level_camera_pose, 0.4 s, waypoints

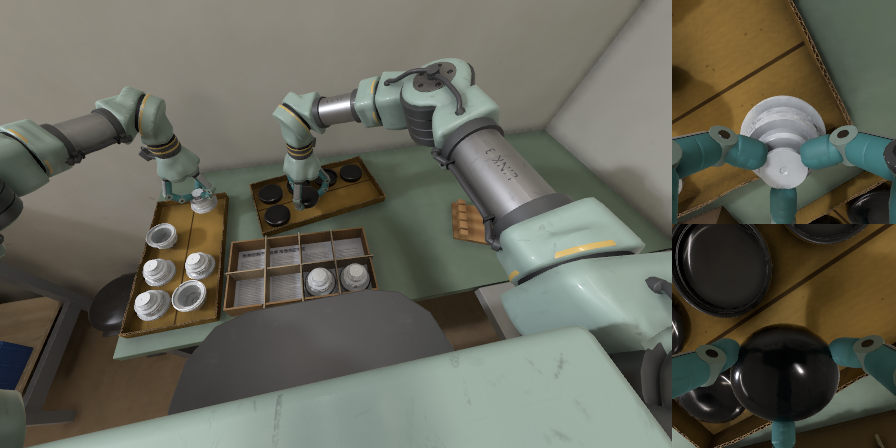R -85 527 475, -2 100 0, 74 1 -67, 68, tips 0 -41 146, 37 21 146, -37 21 146. L -370 506 454, 1 100 1, -19 0 98, 25, tips 0 20 132, 18 -10 131, -18 -11 131. Base. Camera 591, 0 82 58, 100 0 0
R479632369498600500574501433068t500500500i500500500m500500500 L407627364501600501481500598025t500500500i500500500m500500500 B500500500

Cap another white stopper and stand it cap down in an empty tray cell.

R483608362463593493559517421053t500537485i456473474m544475475 L420604356537593507481500598010t500491494i487507492m513508492
